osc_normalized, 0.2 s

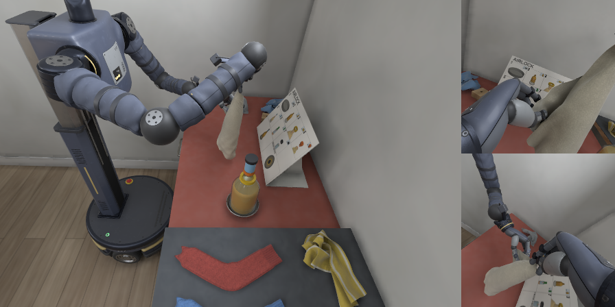R 563 -64 1153, 0 18 -98, -9 98 18, 0, tips 15 58 119, 24 47 124, 4 32 116, -10 43 56, -22 42 51. L 566 27 994, 59 -69 -42, -81 -53 -26, 0, tips 18 -37 125, 21 -60 125, 5 -35 95, -12 -81 122, -27 -83 109. Base. Camera 508 -848 1572, 5 72 -69, 100 0 8

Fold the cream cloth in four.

[0.000, 0.000, 0.000, 0.000, 0.000, 0.000, 1.00, 0.000, 0.000, 0.000, 0.000, 0.000, 0.000, 0.000, 0.000, 0.000, 0.000, 0.000, 0.000, 0.000, 0.000, 0.000, 0.000, 0.000, 0.000, 0.000, 0.000, 0.000, 1.00, 0.000, 0.000, 0.000, 0.000, 0.000, 0.000, 0.006, 0.001, -0.007, 0.000, 0.000, 0.000, 0.000, 0.000, 0.000, 0.000, 0.000, 0.000]
